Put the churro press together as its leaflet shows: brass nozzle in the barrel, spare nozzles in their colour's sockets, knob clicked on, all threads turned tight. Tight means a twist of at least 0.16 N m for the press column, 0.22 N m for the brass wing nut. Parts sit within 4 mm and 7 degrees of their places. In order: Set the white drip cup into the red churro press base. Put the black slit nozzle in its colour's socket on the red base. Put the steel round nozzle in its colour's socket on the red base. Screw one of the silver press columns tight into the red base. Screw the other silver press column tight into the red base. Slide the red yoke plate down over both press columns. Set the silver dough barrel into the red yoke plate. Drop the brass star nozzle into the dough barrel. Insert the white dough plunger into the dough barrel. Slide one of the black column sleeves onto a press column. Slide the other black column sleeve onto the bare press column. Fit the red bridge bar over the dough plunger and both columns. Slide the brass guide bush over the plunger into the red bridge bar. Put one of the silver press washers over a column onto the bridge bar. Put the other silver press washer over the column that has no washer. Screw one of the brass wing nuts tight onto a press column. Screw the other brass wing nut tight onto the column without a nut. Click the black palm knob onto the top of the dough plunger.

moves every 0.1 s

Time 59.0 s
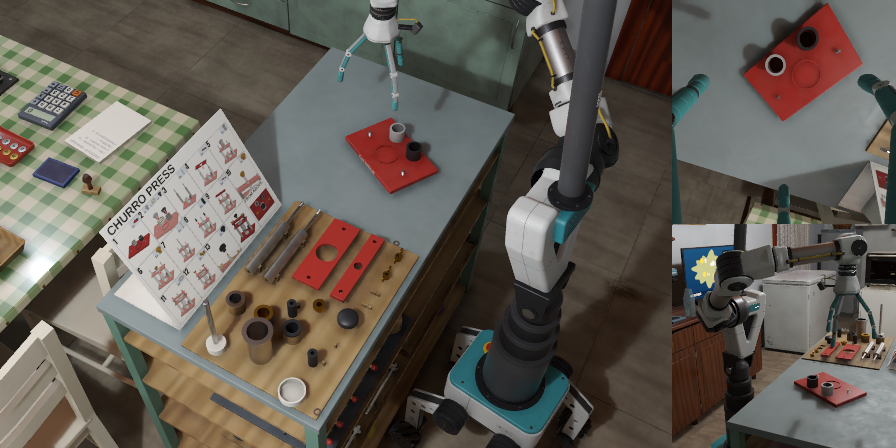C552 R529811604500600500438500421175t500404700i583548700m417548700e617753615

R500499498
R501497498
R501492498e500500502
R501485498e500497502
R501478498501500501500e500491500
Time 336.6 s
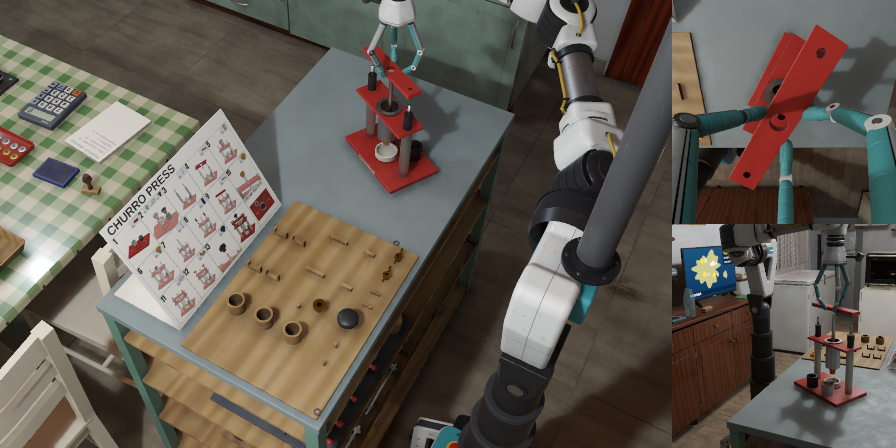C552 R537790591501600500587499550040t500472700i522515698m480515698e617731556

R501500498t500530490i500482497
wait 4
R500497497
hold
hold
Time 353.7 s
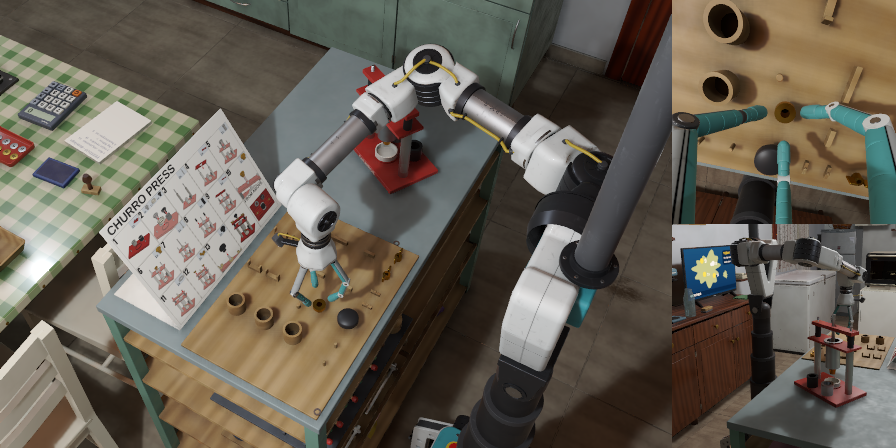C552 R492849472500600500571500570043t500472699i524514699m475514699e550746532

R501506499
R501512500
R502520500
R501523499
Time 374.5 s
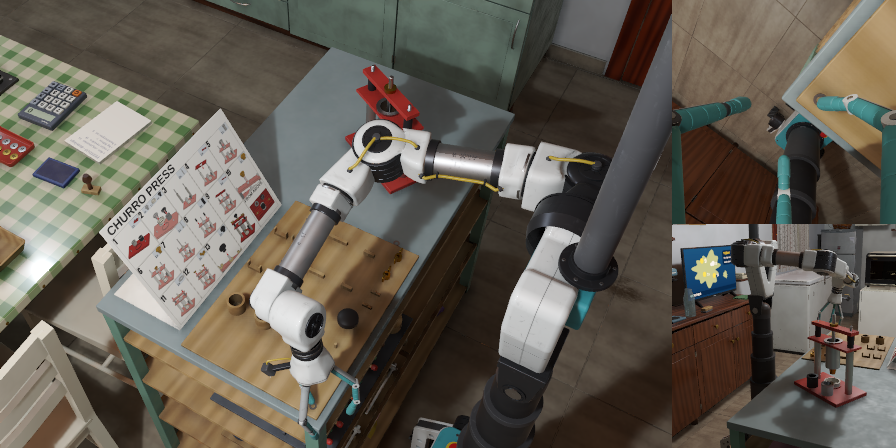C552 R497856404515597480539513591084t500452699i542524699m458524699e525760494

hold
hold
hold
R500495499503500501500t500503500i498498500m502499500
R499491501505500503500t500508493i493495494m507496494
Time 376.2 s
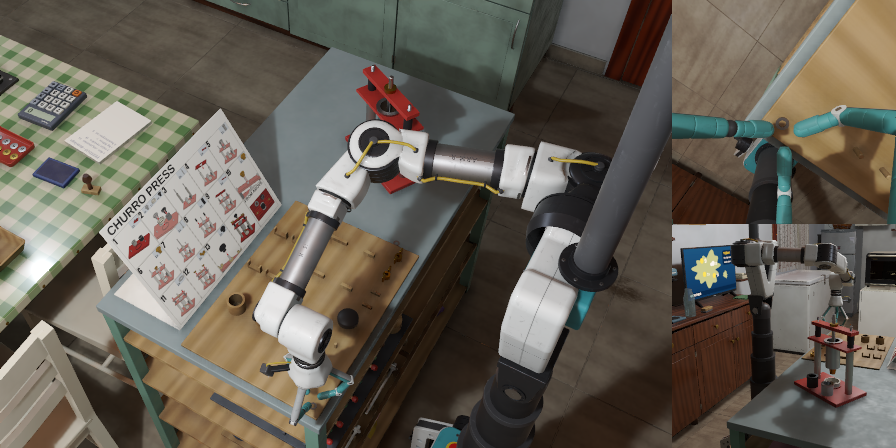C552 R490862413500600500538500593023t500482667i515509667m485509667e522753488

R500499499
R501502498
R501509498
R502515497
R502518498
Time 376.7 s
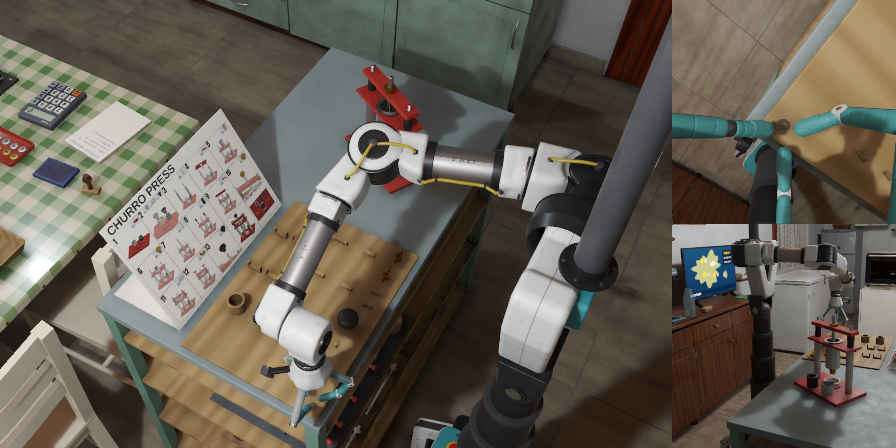C552 R490865413500600500538500593023t500482667i516509667m484509668e522755487

R501517499
R501513499
R501509499
hold
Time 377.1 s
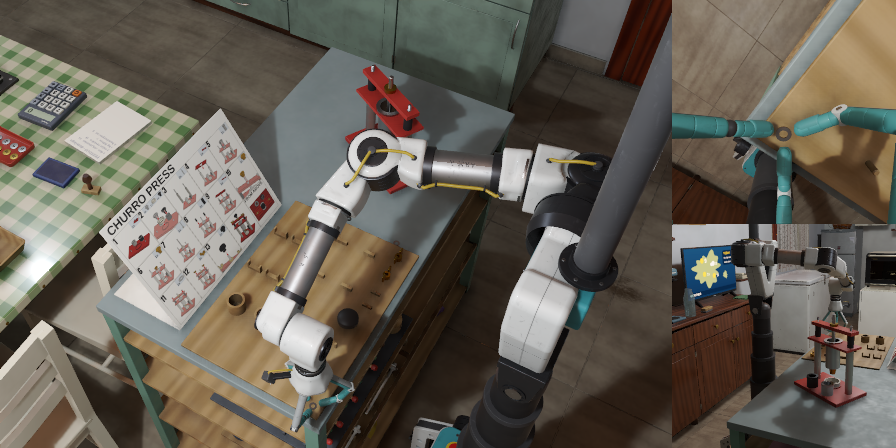C552 R490870413500600500538500593023t500482667i516509667m484509668e522758486

hold
Rt500499501
hold
R500500499
Rt500502501i498499500m502498500
Rt500504501i496498501m504497500
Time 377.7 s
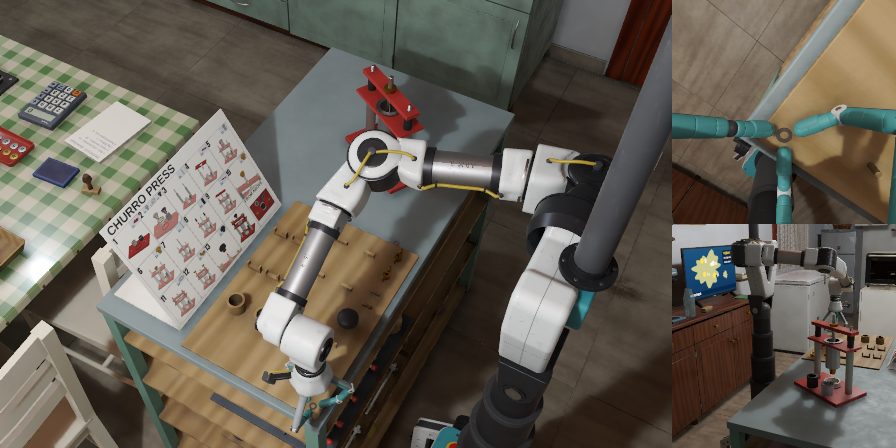C552 R490870413500600500538500593020t500483667i514508667m485508668e522758486

Rt500504501m504497500
Rt500505500i496498500m505498500
Rt500505500i495497500m505498500
Rt500505500i495497500m505498500
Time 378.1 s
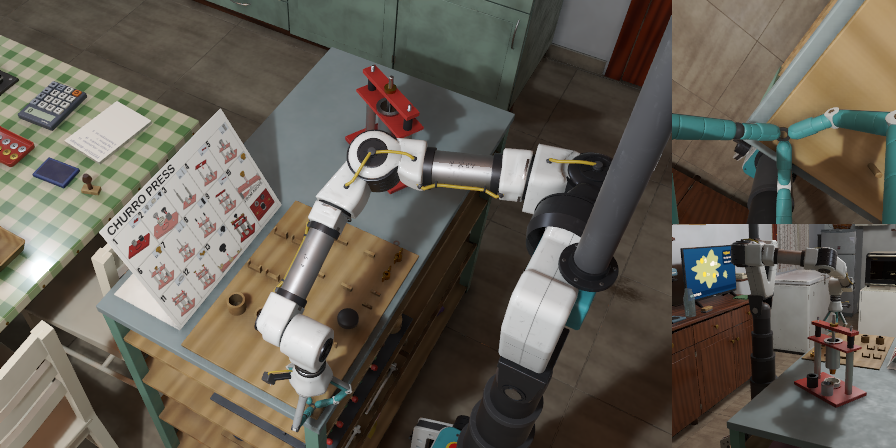C552 R490870413500600500538500593009t500489667i510506668m491506668e522758486

Rt500504501i499500500m500499500
Rt500501499i497498498m503498498
Rt500503497i495497496m506496496
hold
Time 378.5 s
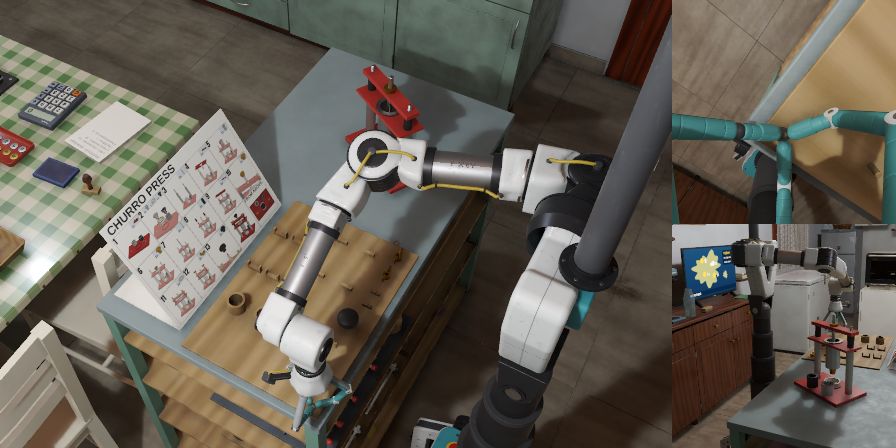C552 R490870413500600500538500593008t500490667i509505668m491506668e522758486

hold
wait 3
R501497499
R501493499
R501490499
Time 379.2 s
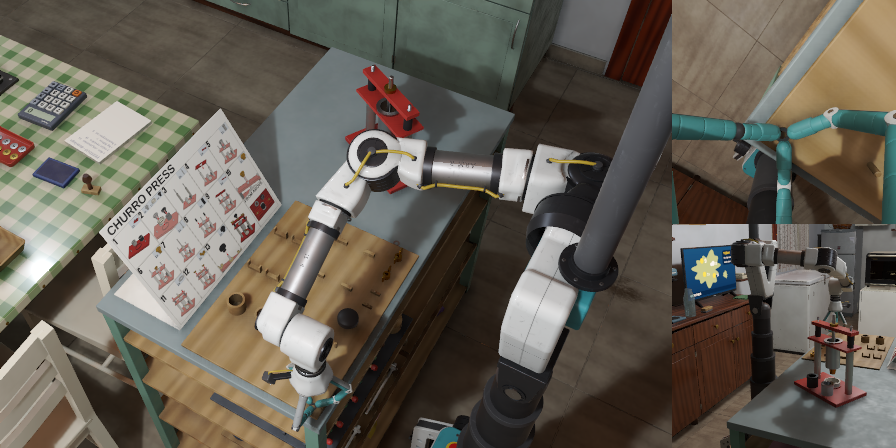C552 R490870413500600500538500593009t500489667i509505668m490506668e522758486

R500488499
R500488499
R500488499e500491501
R501491499
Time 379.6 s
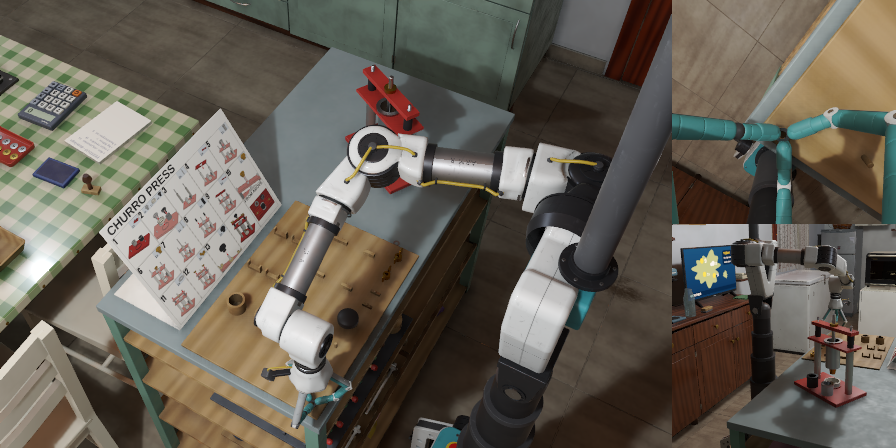C552 R490866413500600500538500593009t500489667i509505668m490506668e522755487

hold
hold
hold
R501491504
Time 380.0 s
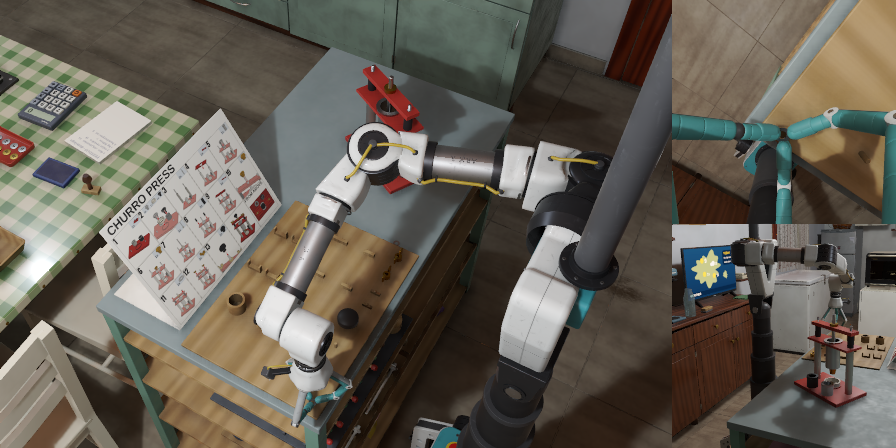C552 R490865413500600500538500593009t500489667i509505668m490506668e522754487

R502483510
R505476525
R508473539
R511472553500501500500
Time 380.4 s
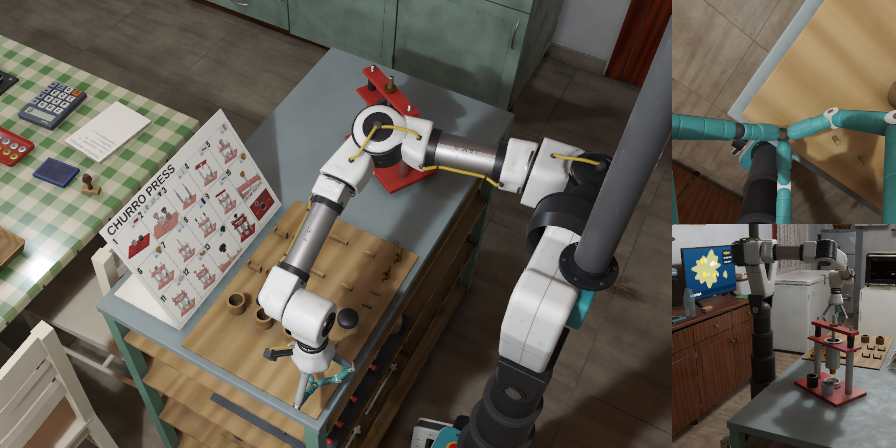C552 R491858422500600500538500592009t500489667i509505668m490506668e524749494

R513473561
R514473565
R514474567500501499500
R514474567e539478555
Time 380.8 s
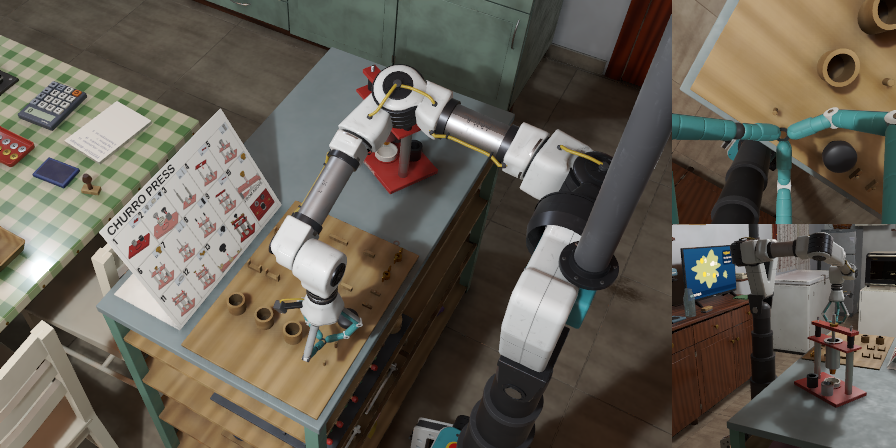C552 R496849443499600499539501592009t500489667i510505668m490506668e534742513

R513474567
R513474566501501499500
R513474566
R513474567
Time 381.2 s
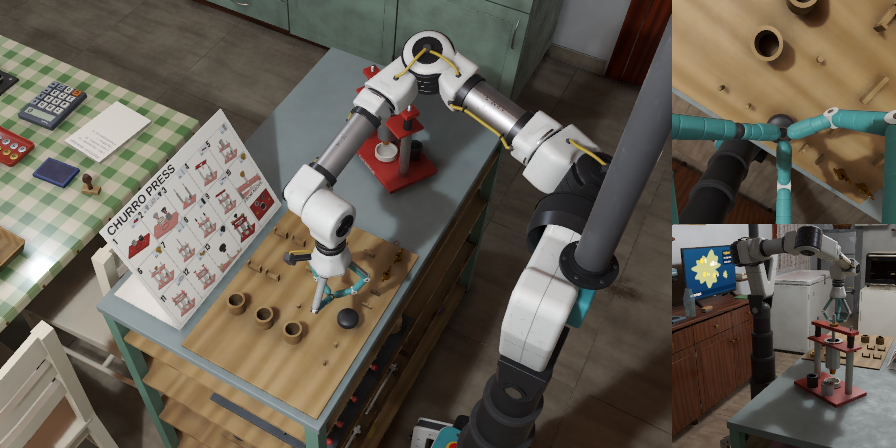C552 R500841465500600500540500592009t500489667i510505668m490506668e548735529

R514474567501501500500
R514474566e554489538
R514474566e554489533
R513474566500501499500e553491529
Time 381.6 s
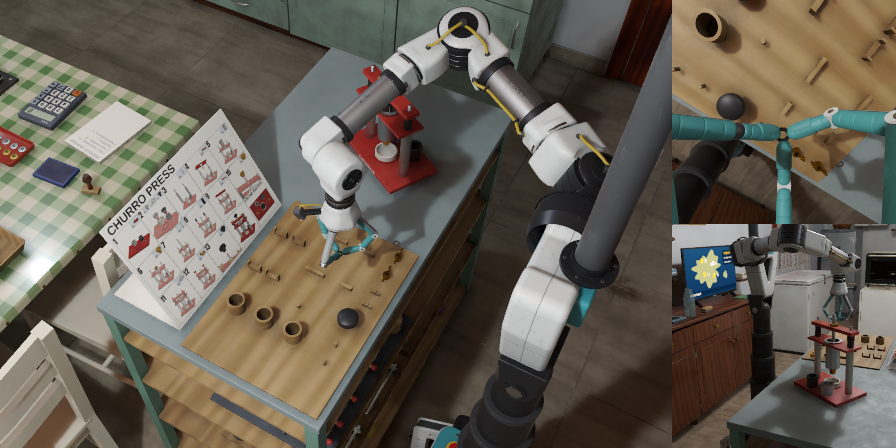C552 R505833487499600500541500591009t500489667i510505668m490506668e565731542

R513474566e553494526
R513473566e553495523
R513474566501501500500e551498520
R513473567e550498517
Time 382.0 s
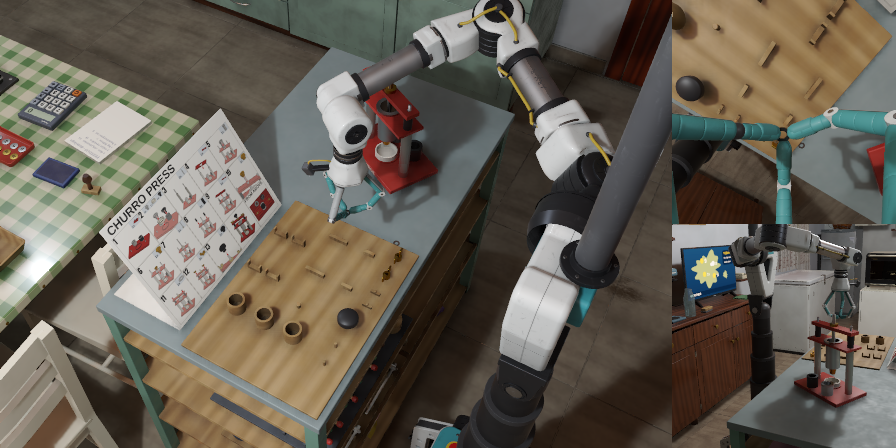C552 R509825509500600499542501591009t500489667i510505668m490506668e583729550

R514474566501501500500e547499514
R513473566e543499511
R513474566500501500500e539502509
R513473567e535502507
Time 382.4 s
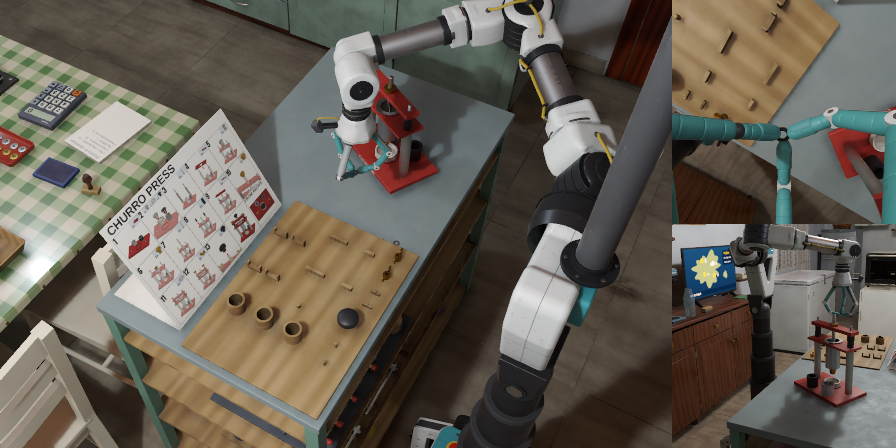C552 R513816532499600499542501591009t500489667i510505668m490506668e597729554

R513474567e530501505
R513473566501501499500
R514474566
R514474566501501499500i494499497m506496496
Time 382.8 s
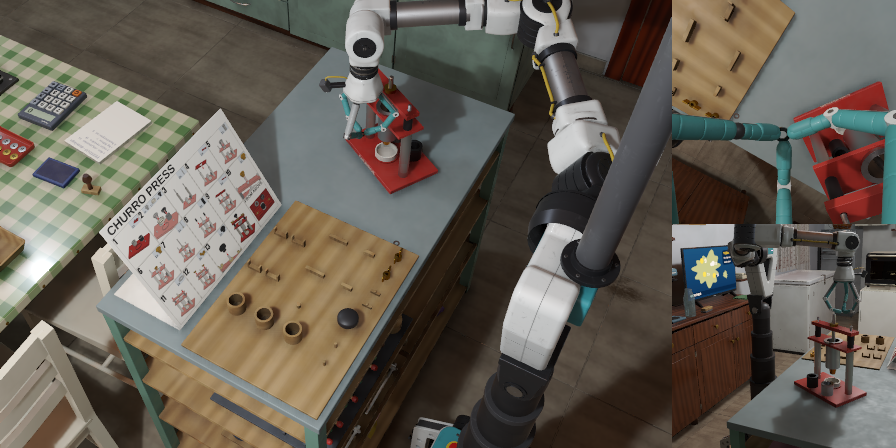C552 R518808554500600499543501590009t500489667i509505668m490506668e606729555

R513473567501501500500
R513473566
R513473566501501500500e503497499
R514474566501501500500e497496499
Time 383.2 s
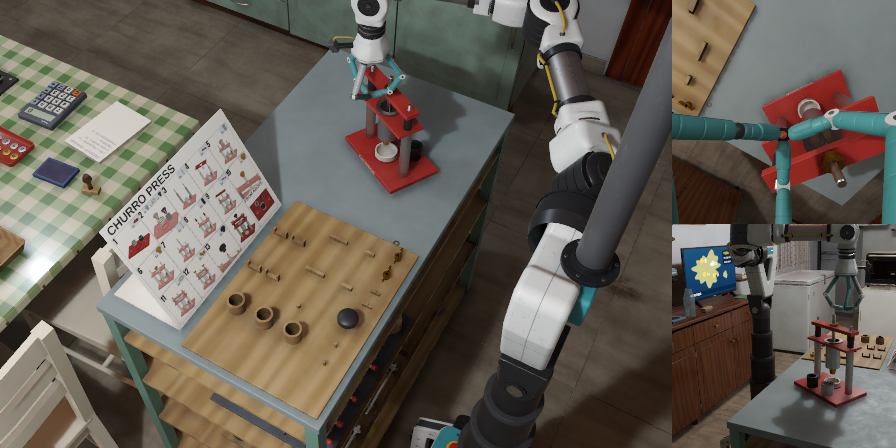C552 R522800576500600499544501590009t500489667i509507668m490505668e609729555

R514474566i495496497e492495498
R513475567501501500500e484497498
R513482565e479498497
R512500558501501500500e478507499
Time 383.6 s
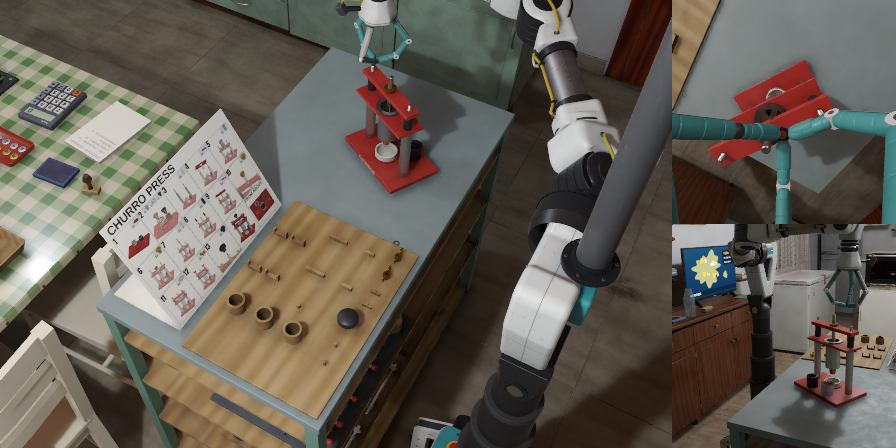C552 R526793598500600499545501589009t500489667i509506668m490505667e605727554

R510520547e481515500
R507533531
R504535516
R502524505
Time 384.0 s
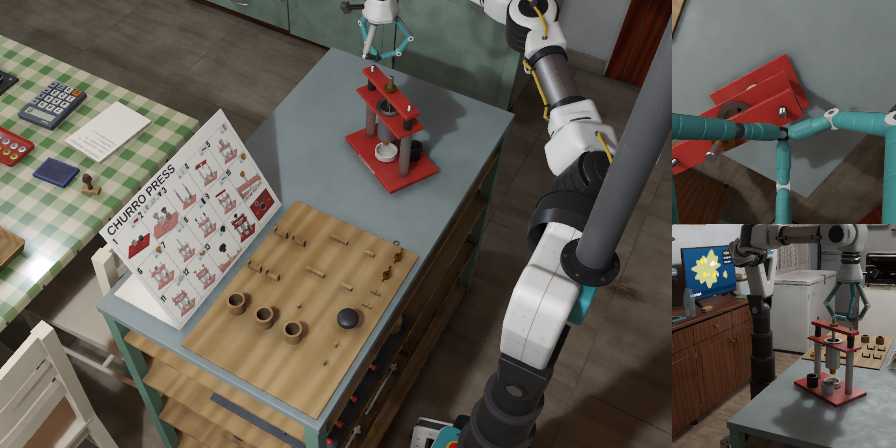C552 R528803609500600499545501589009t500489667i509506668m490505667e600732555

R501512499
hold
Ri496496497m506498497
hold
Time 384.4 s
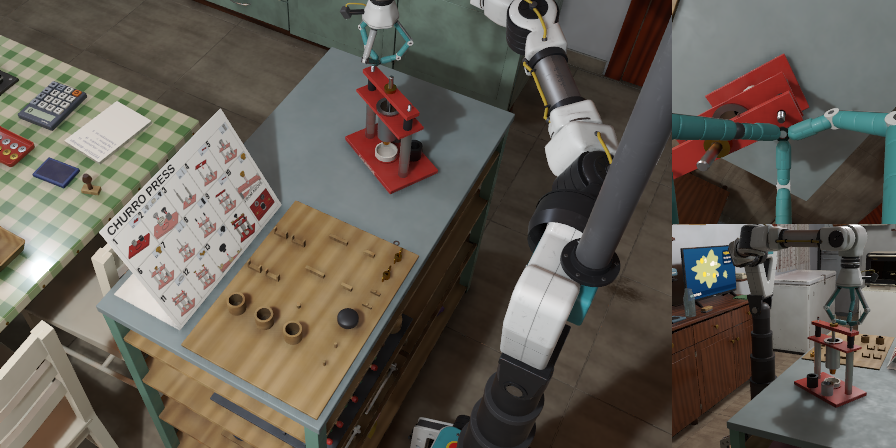C552 R528805609500600500545500589009t500489667i509506668m491505667e601733555

hold
hold
hold
R501497497
R501497496
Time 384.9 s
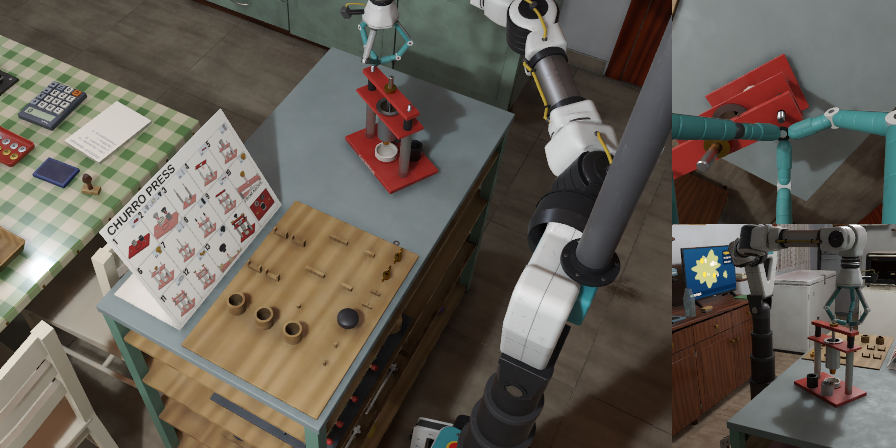C552 R528805609500600500545500589009t500489667i510506668m491505667e601733555

hold
hold
hold
R497499498
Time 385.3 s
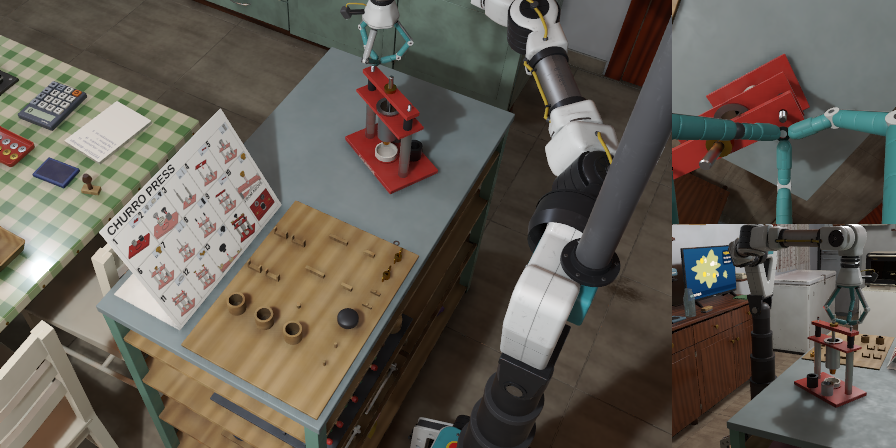C552 R528805609500600500545500589009t500489667i510506668m491505667e601733555

R493500497
R492501497
R493501497
R496501497
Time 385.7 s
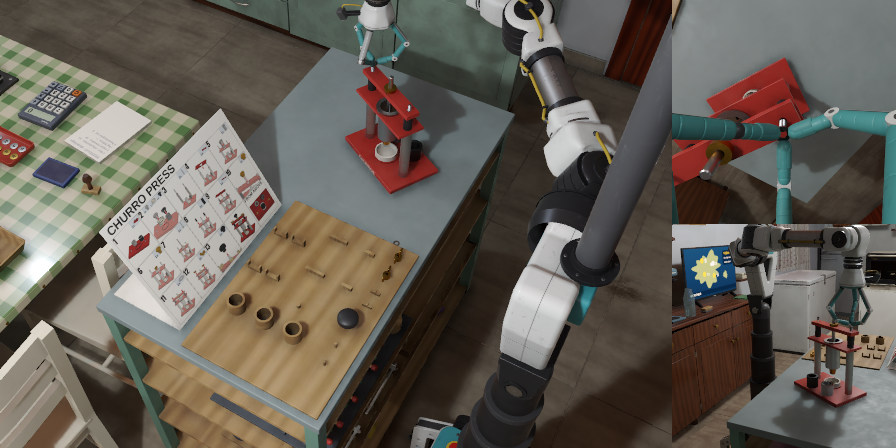C552 R526806609500600500545500589009t500489667i510506668m491505667e599733555

R499502497
hold
hold
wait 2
R501500498
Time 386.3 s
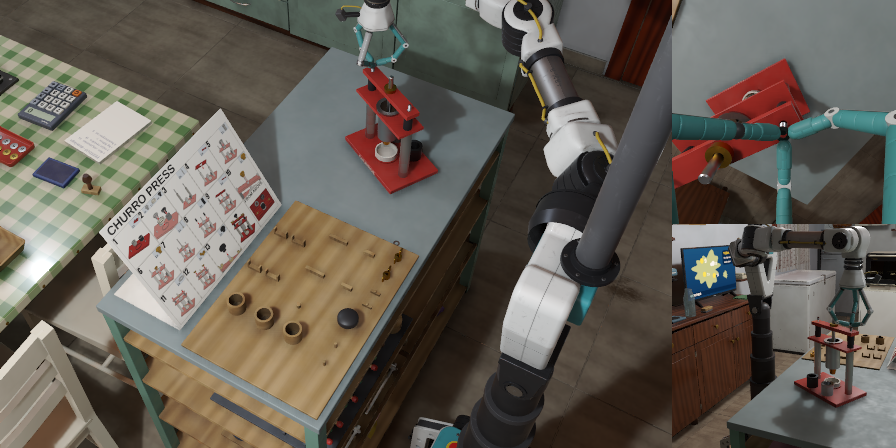C552 R526806608500600500545500589009t500489667i510506668m491505667e599733555

R501501498
R501502498i495495496
R500502498
Ri495496497m504498498
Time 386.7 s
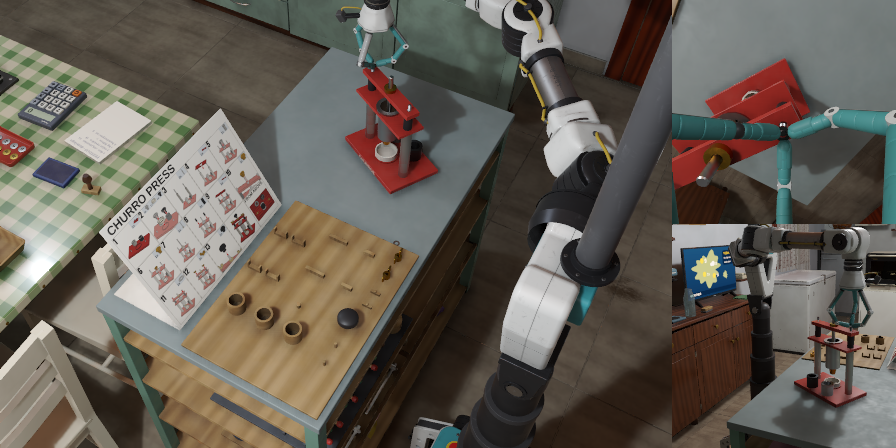C552 R526807608500600500545500589009t500489667i510505668m491505667e599734555

Rt500503499i496497498m503498499
hold
R501498498
Rt500503498
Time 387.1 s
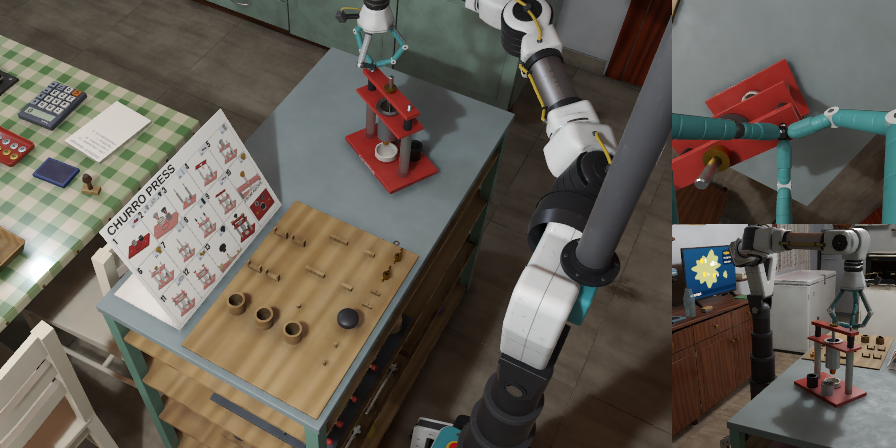C552 R526808608500600500545500589009t500489667i510505668m491505668e598734555

hold
R501500498
R501503498
R501506498
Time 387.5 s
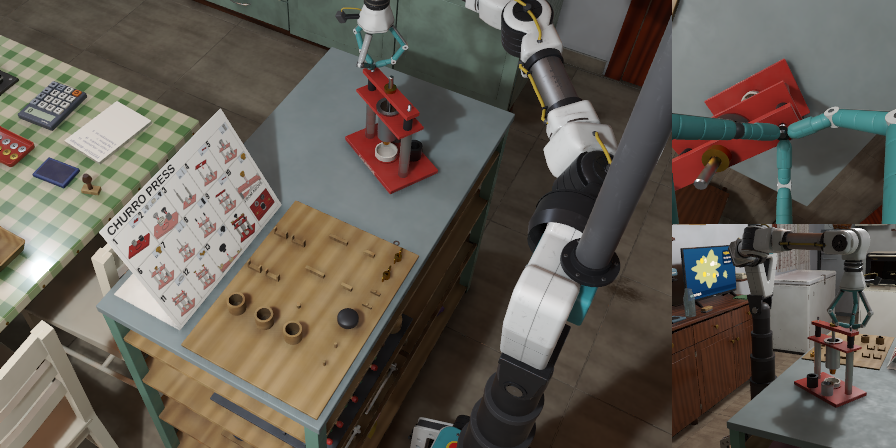C552 R526808609500600500545500589009t500489667i510505668m491505668e598734555

R501507498
R501506498
hold
hold
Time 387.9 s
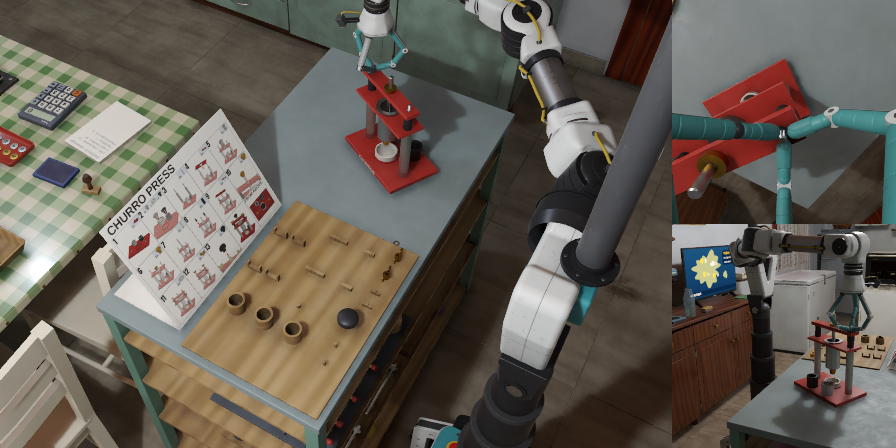C552 R526811609500600500545500589009t500489667i510505668m491505668e599735555

hold
hold
Rt500502499i498499499m501499499
Rt500499500i499500500m501500500
Ri501500500m499501500
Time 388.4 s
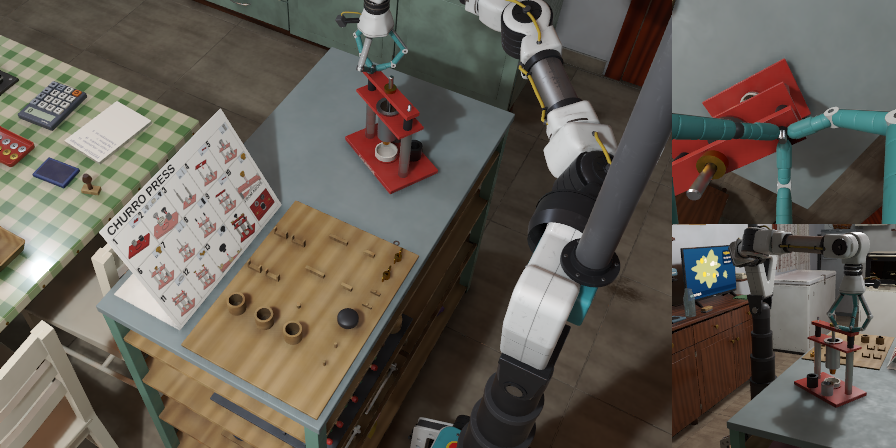C552 R526811609500600500545500589009t500488667i510505668m492505668e599735555

Rt500498500i502501500m498501500
Rt500497500i503502500m497501500
Rt500496500i503502500m496502500
Rt500496500i504503500m494503500
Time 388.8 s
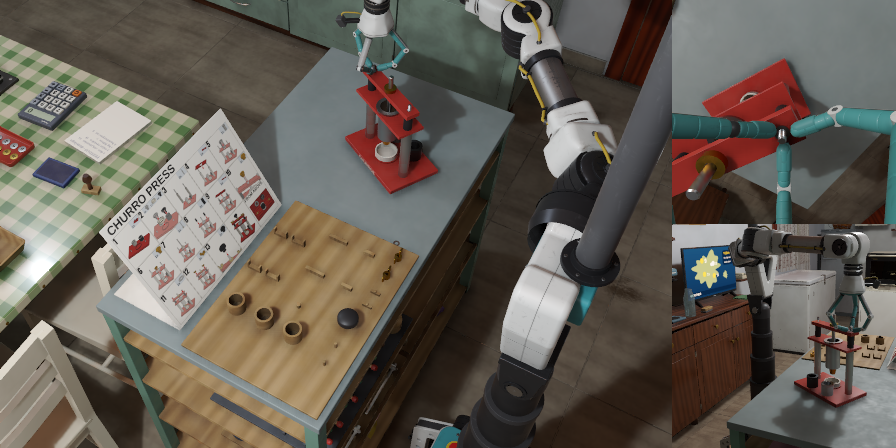C552 R526811609500600500545500589017t500484667i514507668m488507668e599735555

Rt500497500
hold
hold
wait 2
R500490497
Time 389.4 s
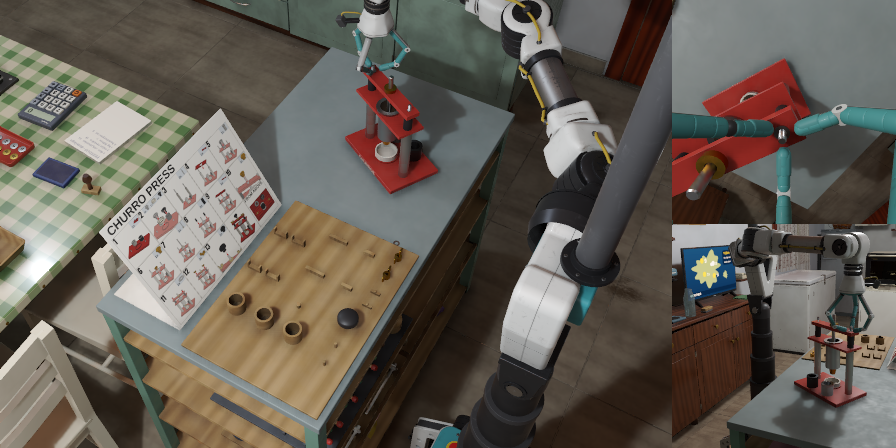C552 R526811609500600500545500589024t500482667i516509668m484509668e599735555

R500481497500501500500t500497500i502502499m498501499
R501467497499503501500t500491500i507504499m493504499
R501457497498505501500t500487505i511507505m489507505
R502447494497509501500t500485520i514508520m486508520
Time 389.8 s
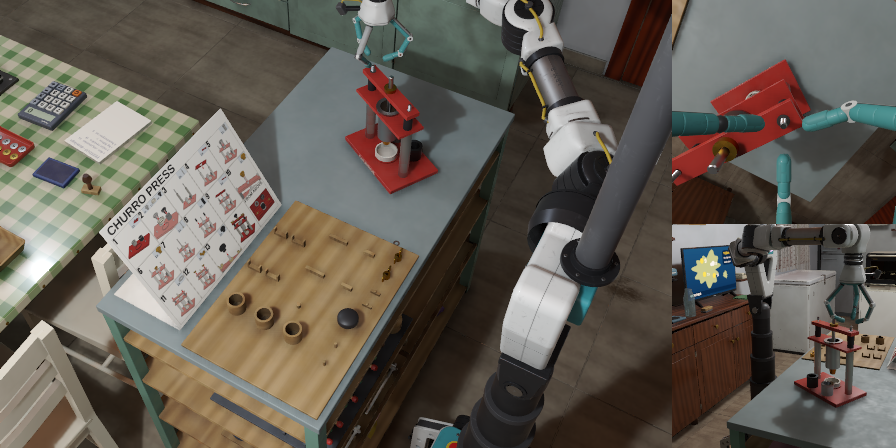C552 R526801608499600498548502587047t500470672i525515672m474515672e598732555

R502440489495513501500t500485530i514508530m486508530
R503442478493517502500t500487522i512507522m488507522
R505449466492520502500t500491509i507504510m493504510
R507470453491521501500t500495502e527491501
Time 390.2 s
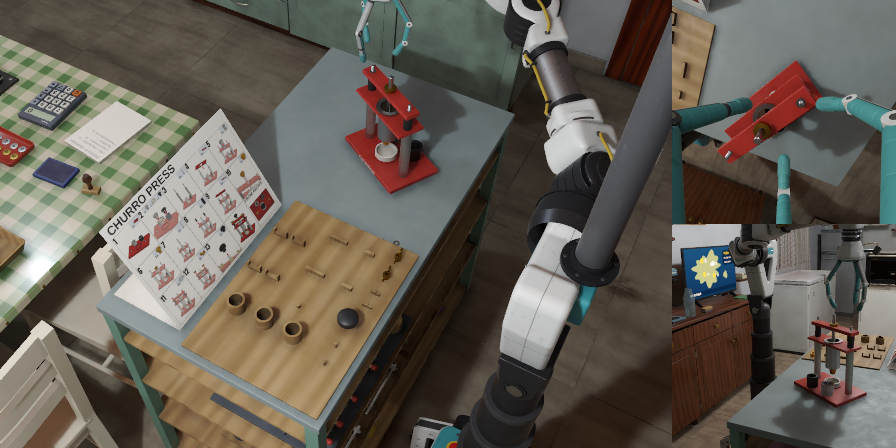C552 R526783601496600491564509576083t500453699i541524699m458524699e599726553

R509490444491521501500
R508511439491519500500
R508525438491516500500
R507534439492514500500
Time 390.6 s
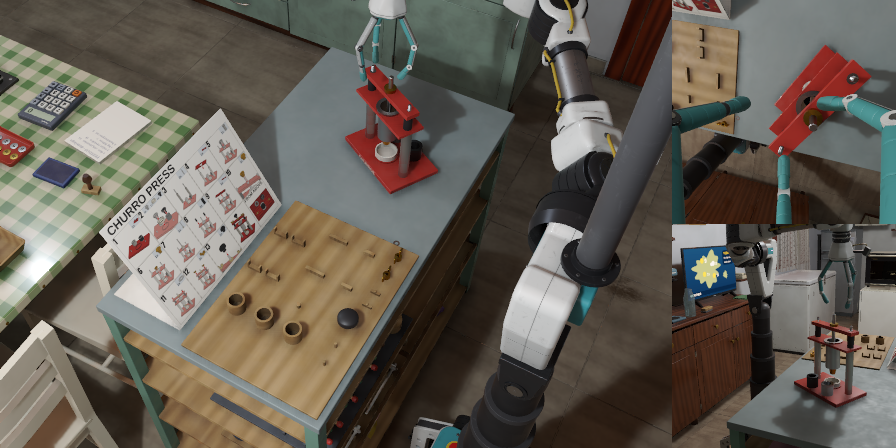C552 R528787582493598484578516560084t500451699i542524699m458524699e612727555

R507539441493513500500
R507540441493512500500
R507541442493512499500
R507541442493512499500e523518501
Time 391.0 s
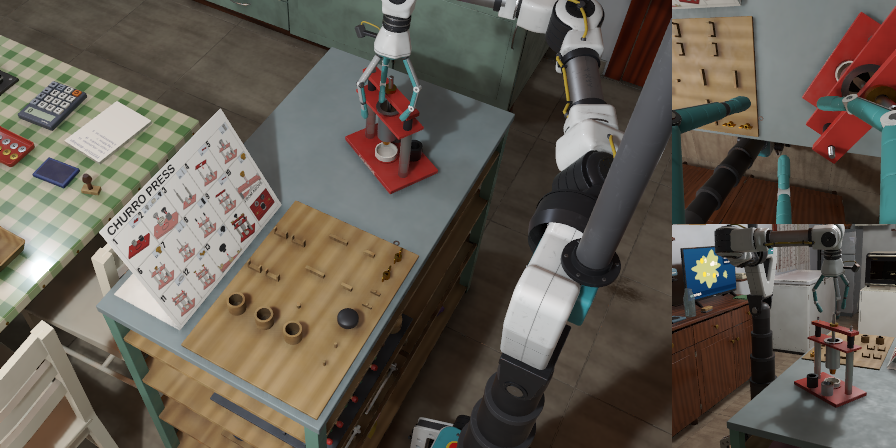C552 R530800563491597478586519548084t500451699i542524699m458524699e622734556

R506542443493512499500e521514500
R507541443493512499500
R507541443493512499500
R507541442493512499500
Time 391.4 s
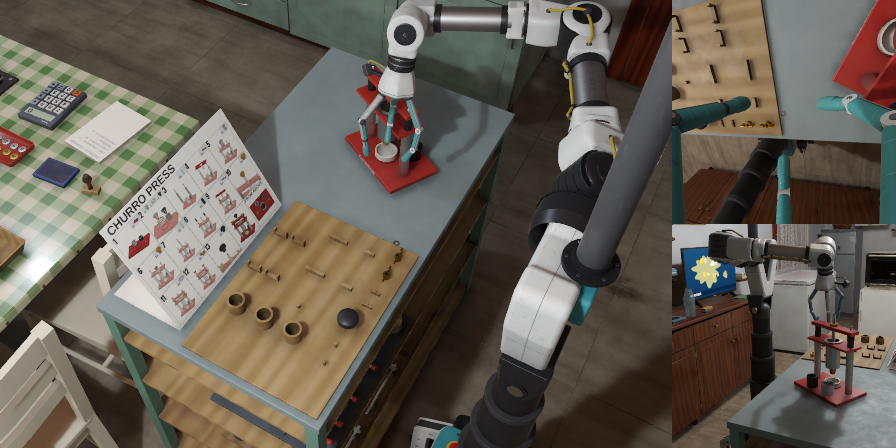C552 R532814545489595473592521534084t500451699i542524699m458524699e628738556

R507542442493511499500
R506541443493511499500
R506541443493511499500
R507543444493512498500
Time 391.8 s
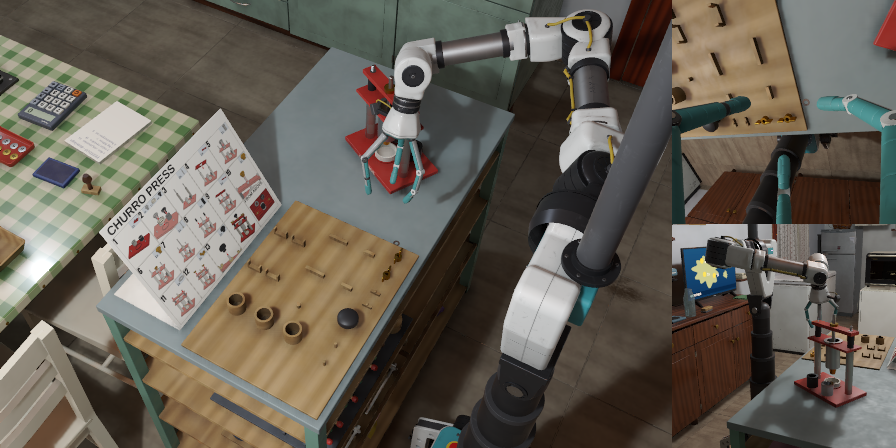C552 R533828526486593467595521521084t500451699i542524699m458524699e630743556

R507545446493511498500
R506548454494509498500e493511501
R504550465496507499500
R503547477
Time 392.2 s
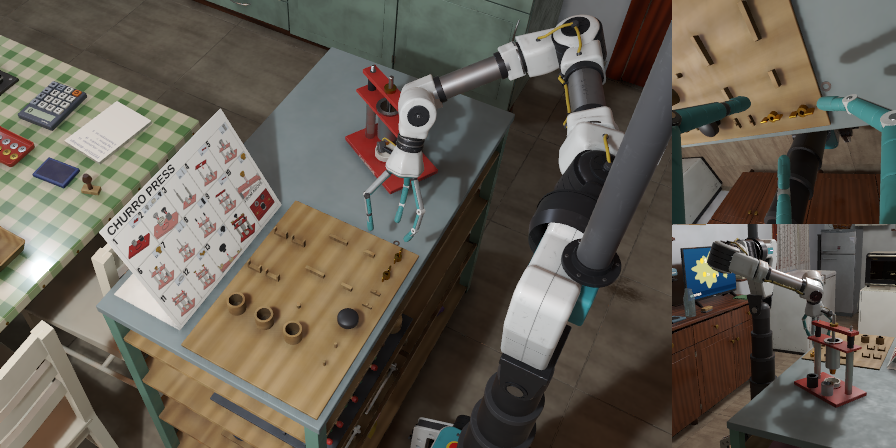C552 R534844512485592463597520509084t500451699i542524699m458524699e628747557

R502540487e495518500
R501525494
hold
R500503499
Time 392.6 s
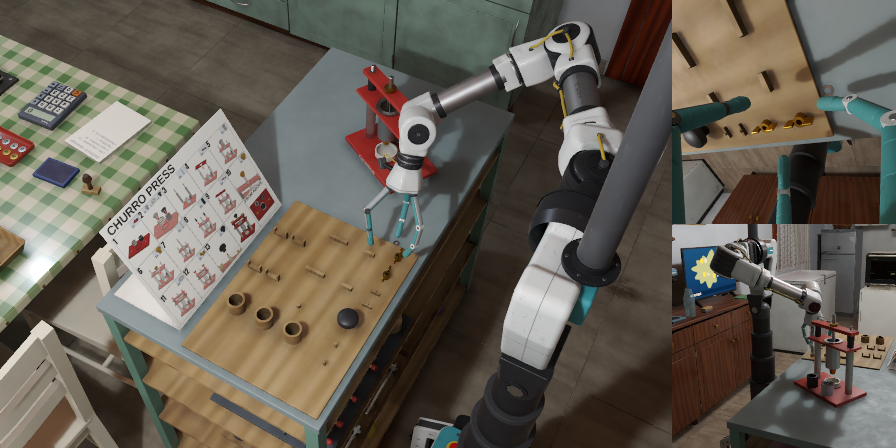C552 R535852510484591463598520508084t500451699i542524699m458524699e626751557

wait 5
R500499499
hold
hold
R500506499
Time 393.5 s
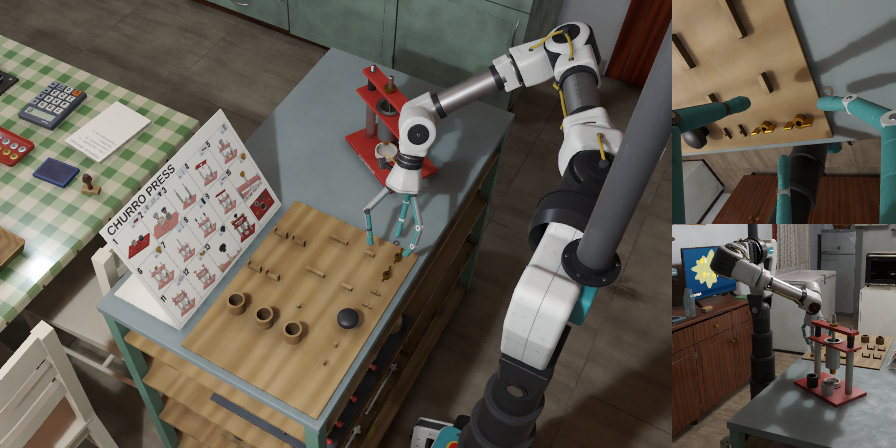C552 R535852510484591463598520508084t500451699i542524699m458524699e626751557

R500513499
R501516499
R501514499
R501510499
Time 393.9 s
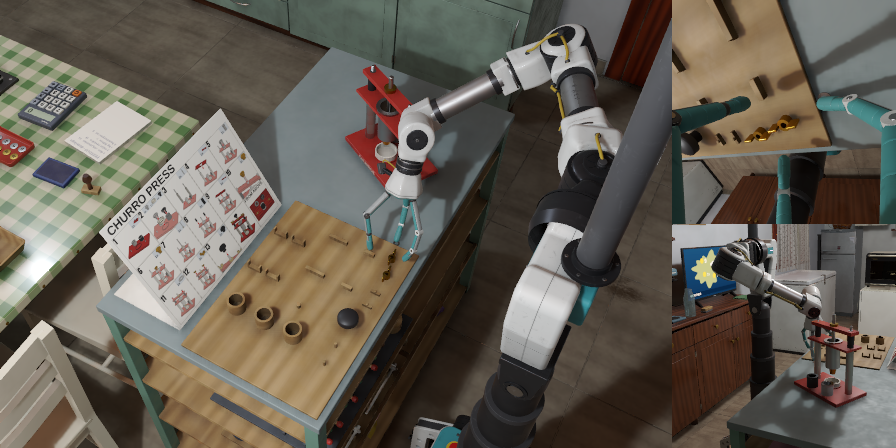C552 R535857510484591463598520509084t500451699i542524699m458524699e624753557

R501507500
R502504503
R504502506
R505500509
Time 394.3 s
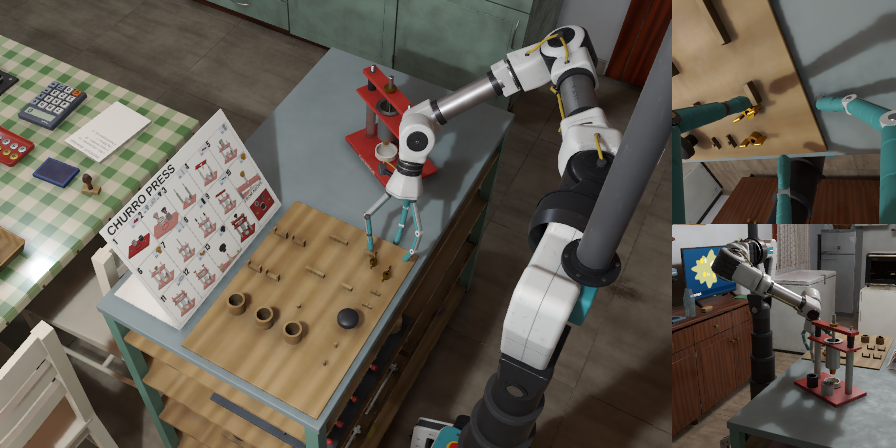C552 R535859512484591463598520508083t500451699i541524699m458524699e624753557

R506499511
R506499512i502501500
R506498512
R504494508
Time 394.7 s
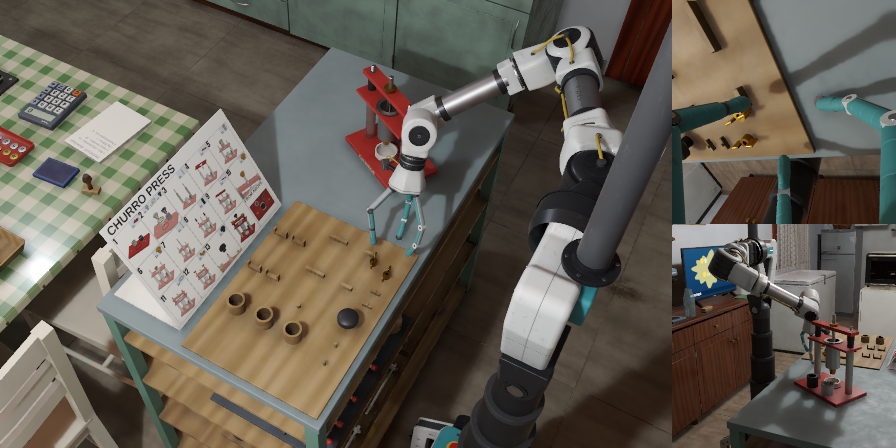C552 R537859516484591463598520508084t500451699i541524699m458524699e627754557

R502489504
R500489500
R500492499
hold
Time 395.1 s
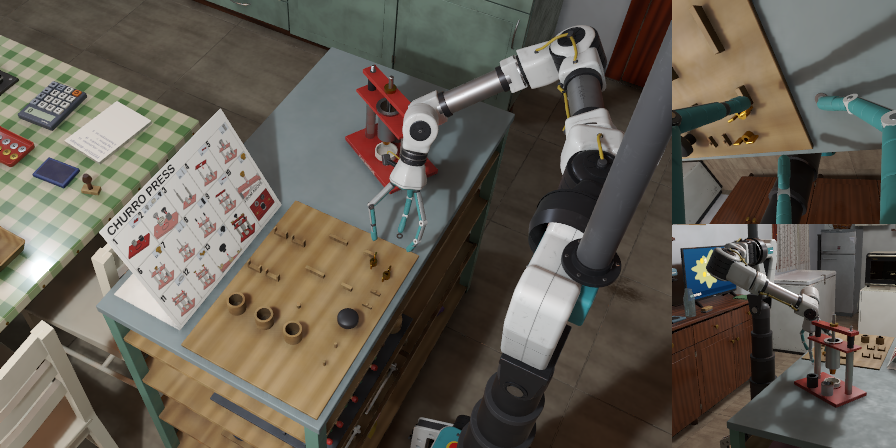C552 R537856517484591463598520508085t500451699i542525699m458524699e629753556

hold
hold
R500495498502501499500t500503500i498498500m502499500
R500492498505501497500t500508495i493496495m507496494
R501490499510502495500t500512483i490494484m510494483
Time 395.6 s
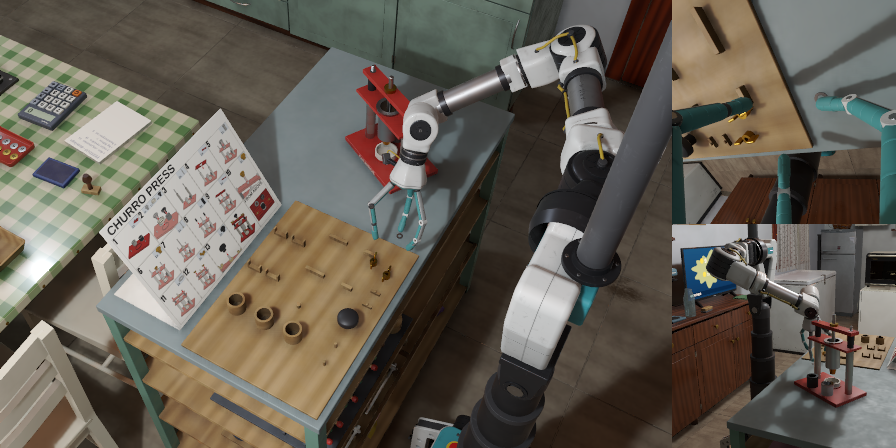C552 R538856517485592464598519508076t500456698i539522698m462522698e629752556

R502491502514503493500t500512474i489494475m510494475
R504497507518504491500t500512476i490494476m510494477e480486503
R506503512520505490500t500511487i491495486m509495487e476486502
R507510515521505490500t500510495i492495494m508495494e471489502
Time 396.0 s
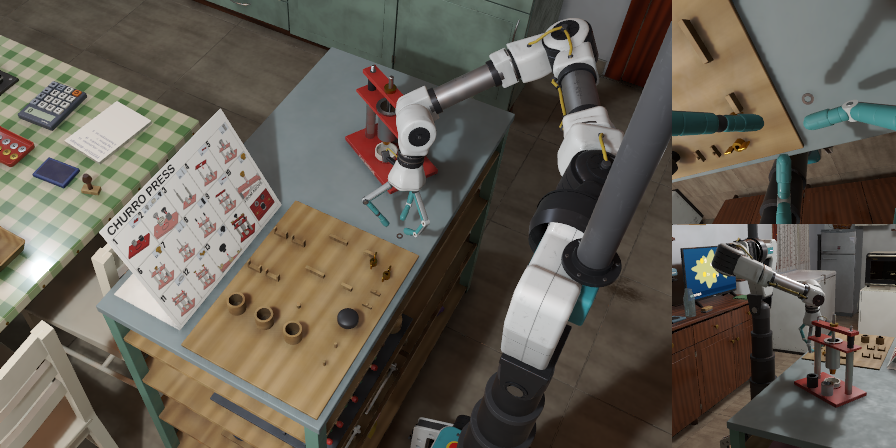C552 R539855520492598481599509507041t500473668i523513669m477513669e623748557

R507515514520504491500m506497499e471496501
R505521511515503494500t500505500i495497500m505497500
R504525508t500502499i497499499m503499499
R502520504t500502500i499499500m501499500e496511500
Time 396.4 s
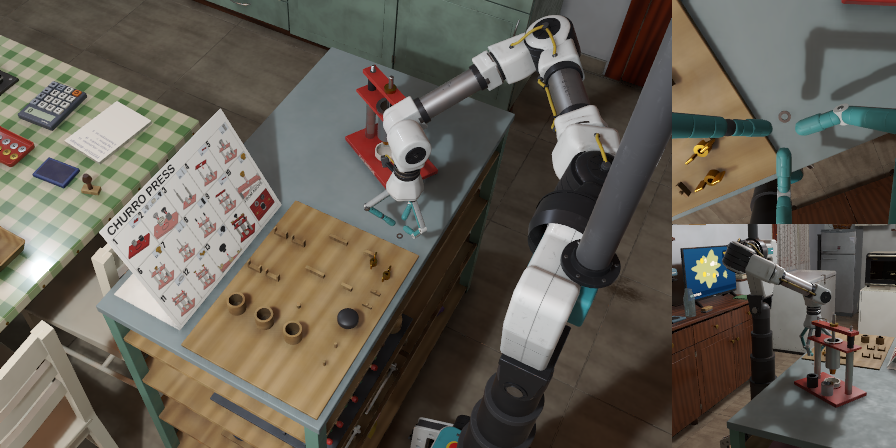C552 R541861526500600499600500504025t500481667i516509667m484509668e614748558

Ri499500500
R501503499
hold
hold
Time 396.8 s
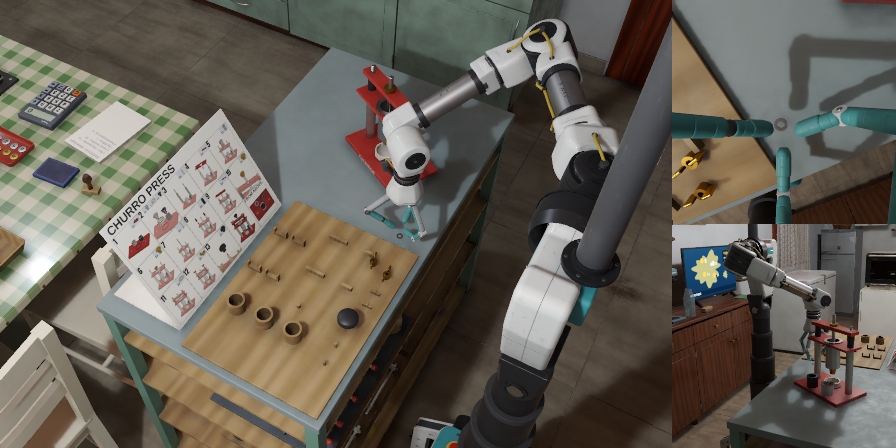C552 R542864527500600500600500503024t500482667i516509667m484509668e614750558

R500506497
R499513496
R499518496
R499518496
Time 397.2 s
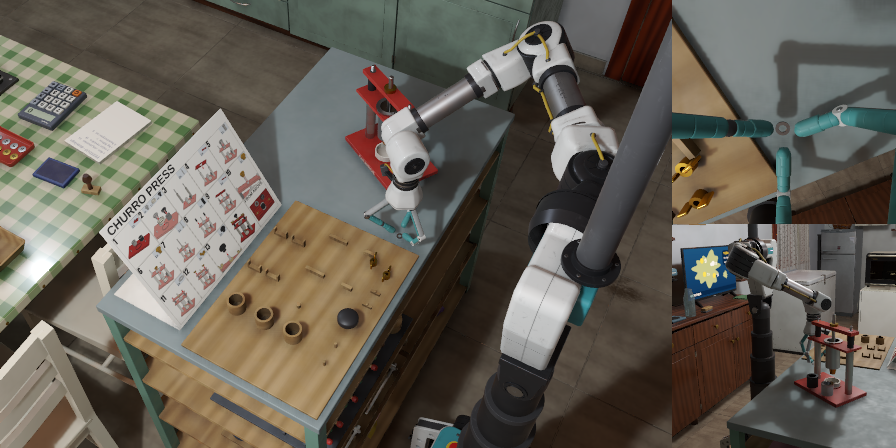C552 R541869526500600500600500503024t500482667i516509667m484509668e612751558

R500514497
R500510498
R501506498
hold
